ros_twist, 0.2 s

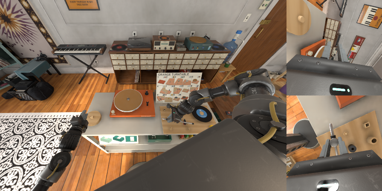R 363 -365 92, 19 27 -94, 82 -57 0, 25. L 599 199 206, 93 -27 -25, 24 -7 97, 22. Base. Head -24 49. Camera 121 -32 791, 60 -27 -75, -41 -91 0

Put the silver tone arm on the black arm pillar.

right_twist: {linear: {x: 0.187, y: 0.014, z: 0.053}, angular: {x: -0.01, y: 0.01, z: -0.73}}
right_gripper: {position: 0.000}
left_twist: {linear: {x: 0.000, y: 0.000, z: 0.000}, angular: {x: 0.00, y: 0.00, z: 0.00}}
left_gripper: {position: 0.022}
cmd_vel: {linear: {x: 0.000, y: 0.000}, angular: {z: 0.00}}
head: {pan: 0.00, tilt: 0.00}
